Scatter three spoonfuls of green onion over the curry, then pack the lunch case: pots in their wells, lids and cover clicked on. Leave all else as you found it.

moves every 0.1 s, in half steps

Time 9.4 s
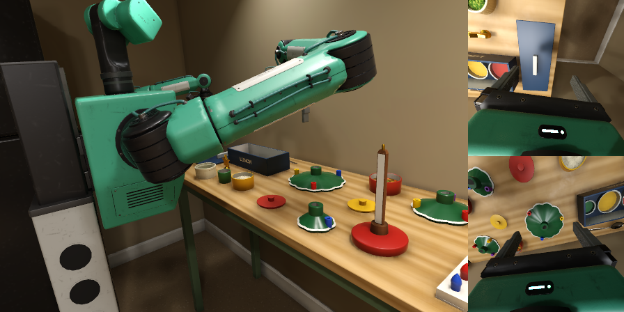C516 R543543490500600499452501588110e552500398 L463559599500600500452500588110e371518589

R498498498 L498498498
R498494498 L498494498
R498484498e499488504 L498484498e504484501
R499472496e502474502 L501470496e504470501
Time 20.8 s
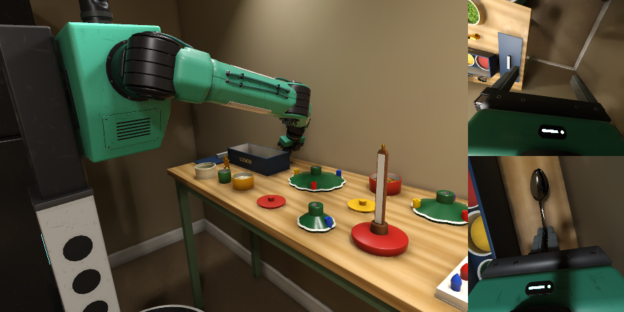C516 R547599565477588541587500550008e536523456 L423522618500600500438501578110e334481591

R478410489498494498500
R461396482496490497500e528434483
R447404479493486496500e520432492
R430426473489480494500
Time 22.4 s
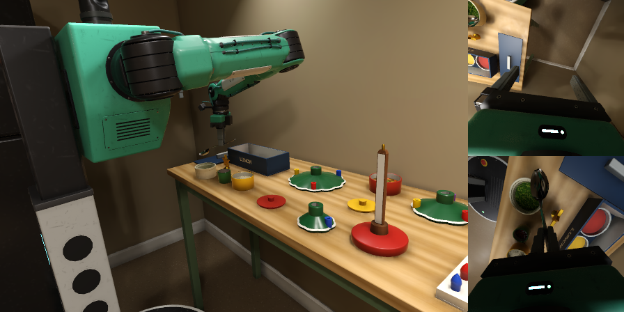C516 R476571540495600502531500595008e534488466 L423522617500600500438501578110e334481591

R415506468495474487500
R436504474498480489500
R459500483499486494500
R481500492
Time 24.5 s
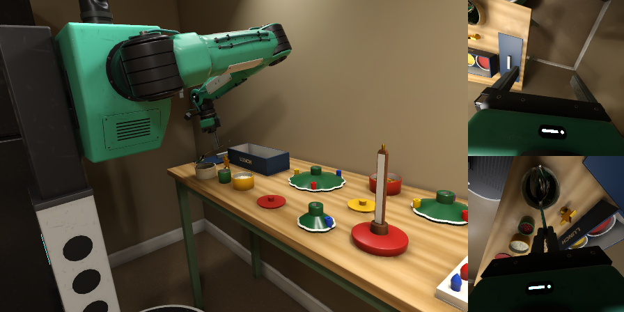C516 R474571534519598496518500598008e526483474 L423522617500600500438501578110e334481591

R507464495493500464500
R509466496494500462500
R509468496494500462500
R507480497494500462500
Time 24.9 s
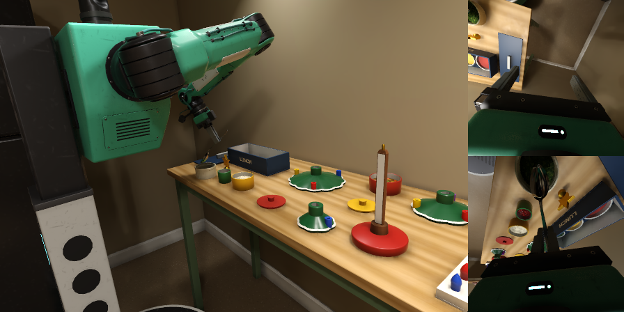C516 R476565534545589492518500598008e514474482 L423522617500600500438501578110e334481591

R503496496493500466500
R501518496495500474500e459520532
R501538496499500485500e485550521
R505546497502500502500e514552503
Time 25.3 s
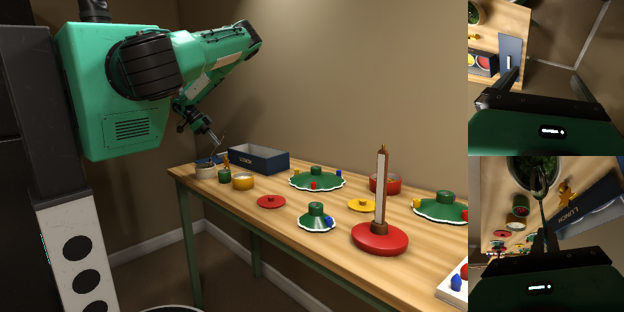C516 R476570534558581489518500598008e506477488 L423522617501600500438501578110e334480591

R509542496503500517500e536542485
R511536494506500530500e556534469
R511532494507500536500e564528458
R507530495508500539500
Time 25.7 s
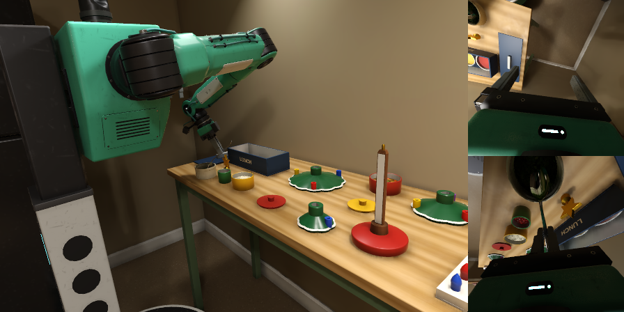C516 R478577533543590492519500598009e516484482 L423522617500600500438501578110e334480591

R501530496508500539500
R494528499508500539500
R492528500506500538500
R496526499506500538500
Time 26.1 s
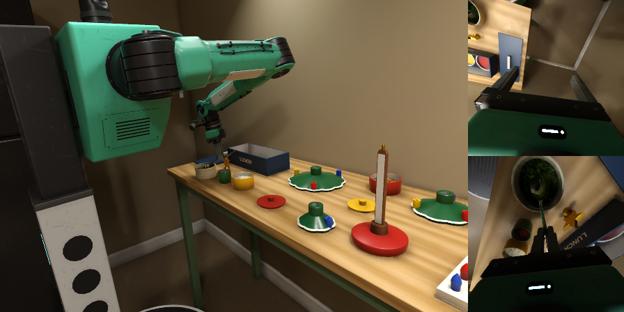C516 R477584533513599497518501598008e528492473 L423522617501600500438501578110e334481591

R503524496508500539500
R509520496508500539500
R511516496508500539500
R509510496508500539500
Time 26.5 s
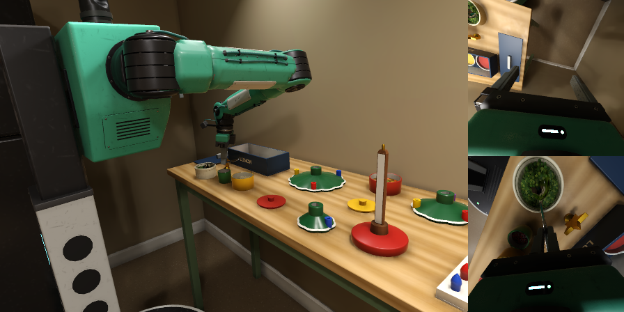C516 R479589533485599503518500598008e537502461 L423522617501600500438501578110e334481591

R507508495508500539500
R507510495508500539500
R507512497508500539500
R503512496506500538500
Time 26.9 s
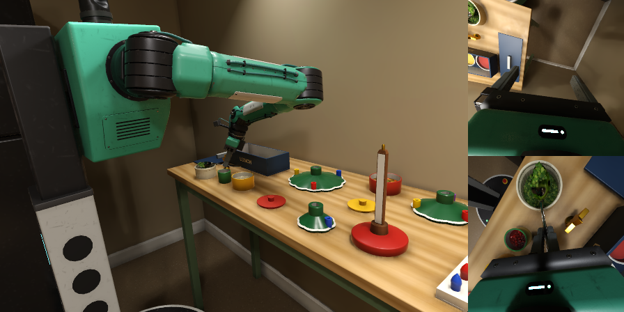C516 R480591533458590508518500598008e543514449 L423522617501600500438501578110e334481591

R500510498507500536500
R500498498507500526500
R503482495505502515500
R517464485501504506500
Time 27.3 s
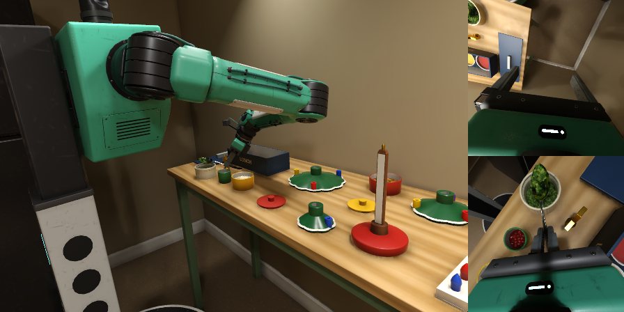C516 R481591533444582511519500598008e544523441 L423522617500600500438501578110e334481591

R534452474500506502500
R555442462500508500500
R569438453500510500500
R581442445500512500500e530460425
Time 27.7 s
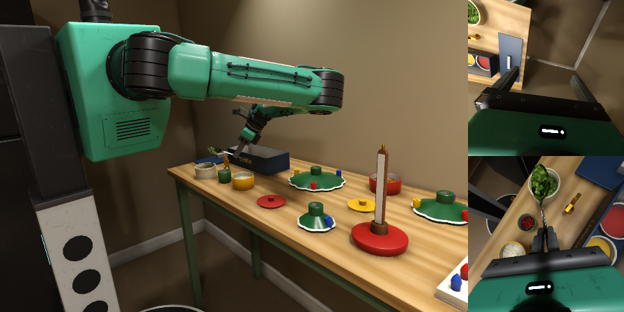C516 R493578525444582515526500597008e549516430 L423522617500600500438501578110e334481591

R586458440498514500500e525466417
R591476437498514500500e519476418
R595492436500514498500
R595500436500516498500
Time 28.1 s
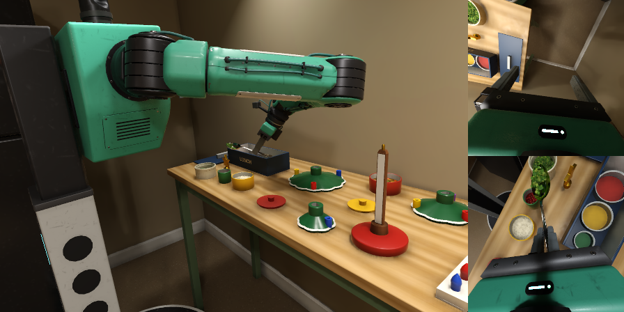C516 R513574512447582521536500593008e554511412 L423522617500600500438501578110e334481591

R595504436498516498500
R595504436498516498500
R597502437498514498500
R595502436500514498500e496492440
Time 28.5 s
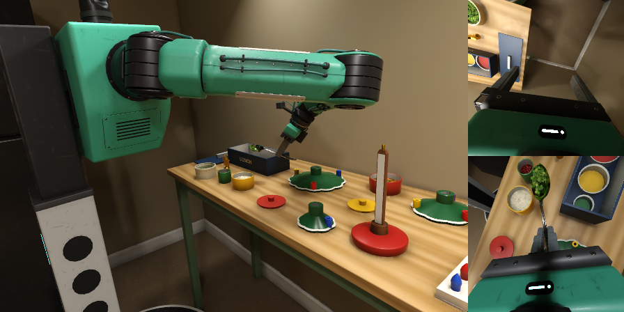C516 R533575499451583525546500589008e554510395 L423522617501600500438501578110e334481591

R595504436500516498500e495490446
R595504436498516500500
R597504437498516500500
R595504436498516498500
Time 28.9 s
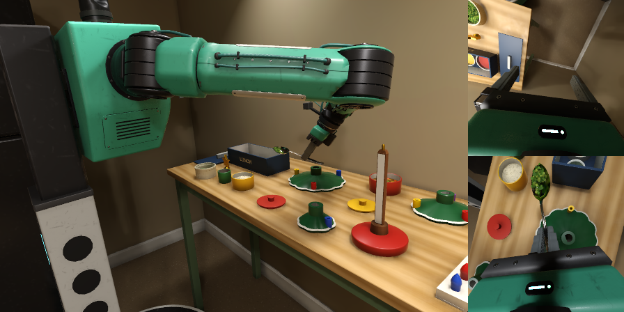C516 R553576486454584530556500583008e552508383 L423522617500600500438501578110e334481591

R595504436500516498500
R595504436500514498500
R597504437498514498500e494494478
R597502437498516498500e497492485
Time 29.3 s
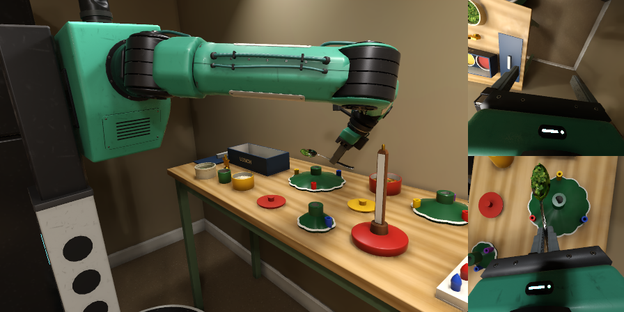C516 R571577474458584534563500577008e550508376 L423522617500600500438500578110e334481591

R595502436498516498500
R593504436498516498500
R595504436498516498500
R595502436498516498500
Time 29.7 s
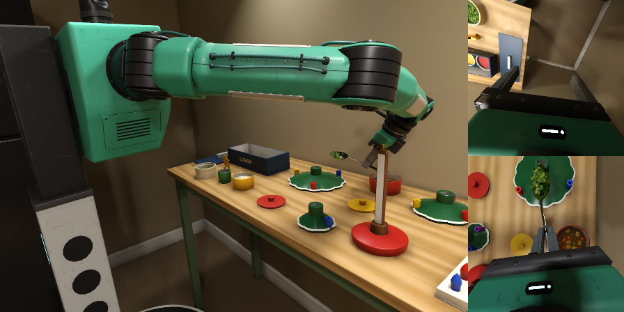C516 R594578459464585538573500568008e550508374 L423521617500600500438500578110e334481591

R595502436498514498500
R595502436498514498500
R592504440498516500500
R583504446498514500500
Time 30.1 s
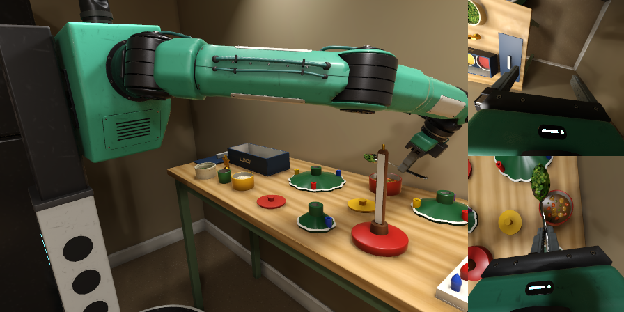C516 R614579446468585541580501560008e551510379 L423521617500600500438500578110e334481591

R569504455498512498500
R547504469
R526504481498504498500
R510502492
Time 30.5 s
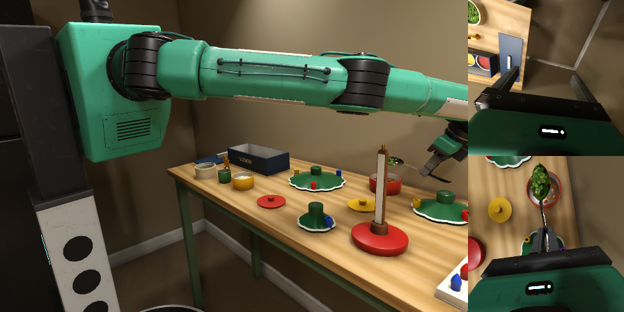C516 R623581440471586542583500556008e553512388 L423521617500600500438500578110e334481591

hold
hold
hold
hold
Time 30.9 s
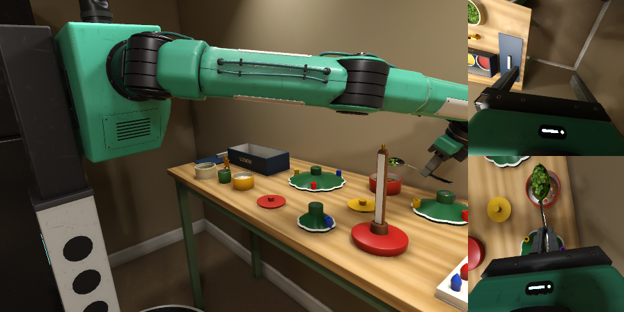C516 R624581440472586542583500556008e553512388 L423521617500600500438500578110e334481591

hold
hold
R496498501
hold
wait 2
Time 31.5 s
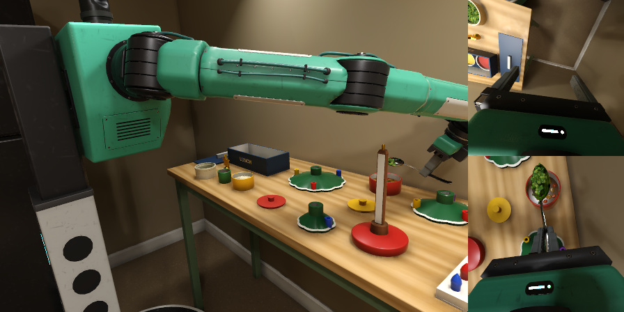C516 R623581441472586542583500556008e553512388 L423521617500600500438500578110e334481591

R496496501495500495500
R493492505486500491500e501476488
R493488505477500485500
R491486504472500480500
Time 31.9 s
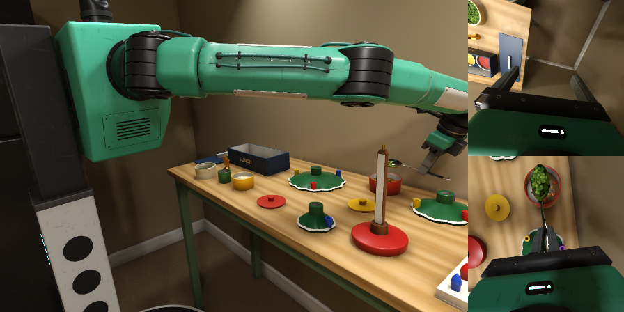C516 R623580442479593531583500556008e553507385 L423521617500600500438500578110e334481591

R489486502470500477500
R488484499470500479500
R488486499472502480500
R487486501470500479500
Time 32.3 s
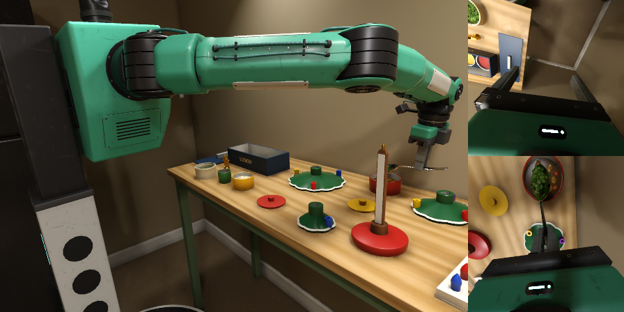C516 R621577442494599509583499556008e552501380 L423521617500600500438500578110e334481591

R485482503470500479500
R484478509469500481500
R483478511469500481500
R485478511469500481500
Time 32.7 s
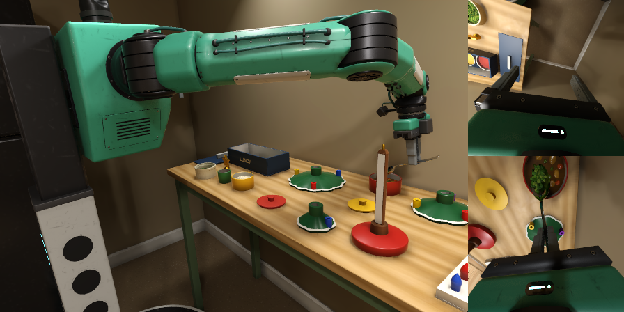C516 R618573444509599486583500556008e553495382 L423521617500600500438500578110e334481591

R485476511470500479500
R487474512470500479500
R488472510470500479500
R490470508470500479500e506476548
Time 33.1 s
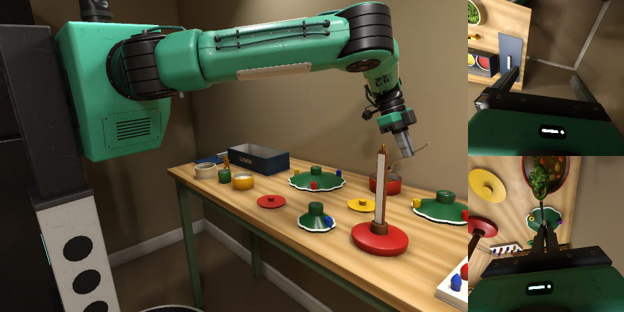C516 R616568446524591465583500556008e554491388 L423522617500600500438500578110e334481591

R492472511468500479500
R491474512468500479500
R489478512470500479500
R489478512472500480500
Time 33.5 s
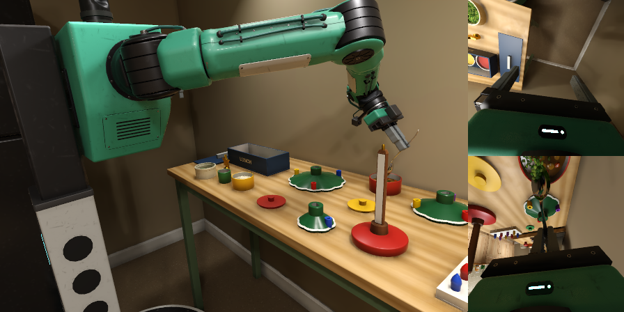C516 R614563449537576446583500556008e555487399 L423522617500600500438500578110e334481591

R490482510475500483500
R491488506480500488500
R495494503489502494500
hold
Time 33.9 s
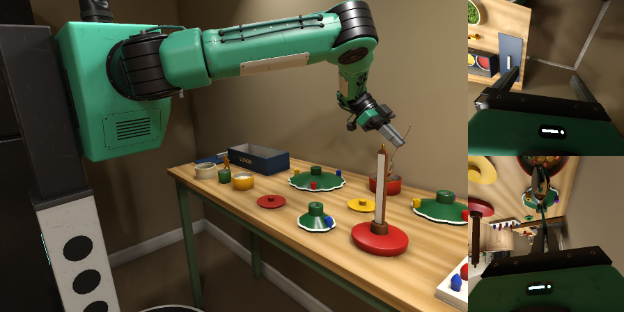C516 R613561451542566437583500556008e555487406 L423522617500600500438501578110e334481591

hold
R496496497500498500500
R494486499
R487474503
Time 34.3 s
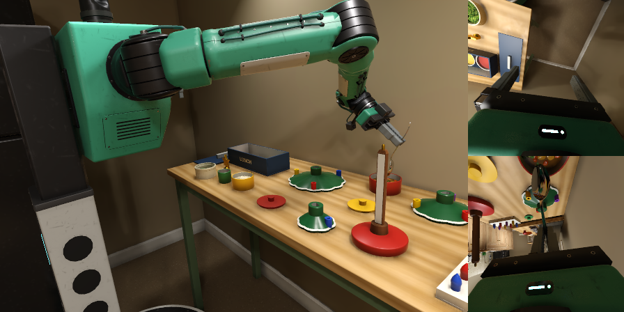C516 R612559451542565437583500556008e555486406 L423522617500600500438500578110e334481591

R463478519502494500500
R438488534504490501500
R417494546504486503500
R407496554503486505500
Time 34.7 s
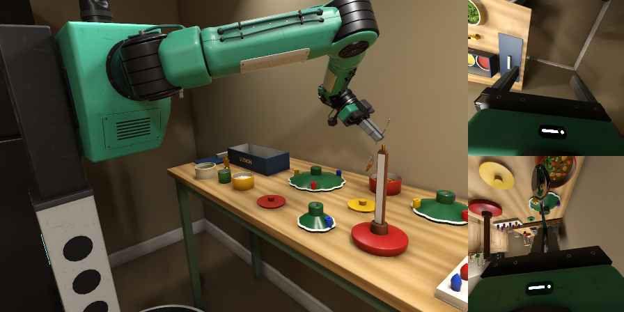C516 R599557459547567442578500563008e555484406 L423522617500600500438500578110e334481591

R400498557505484505500
R400500557505484505500
R401500555505484505500
R400500557503484505500
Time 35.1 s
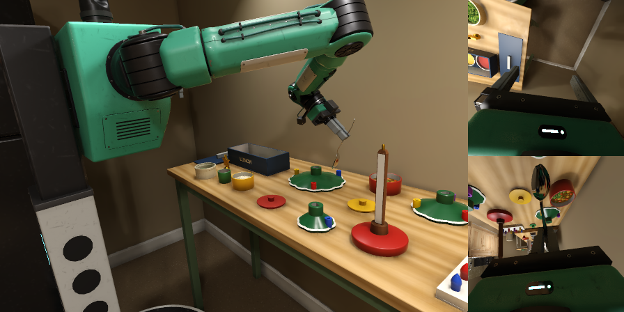C516 R578557471551571451570500572008e554483411 L423522617500600500438501578110e334481591

R400500557503484505500e493494554
R400500557505484505500e489482561
R400498557505484505500e483470570
R399496554503484505500
